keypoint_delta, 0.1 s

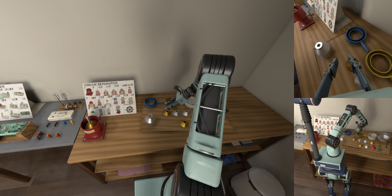R 168 631 599, -57 81 15, 27 1 96, 40. Base. Camera 761, 0 67 74, 100 0 0

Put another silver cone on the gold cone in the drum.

R549519513500500502500500502 B500500500
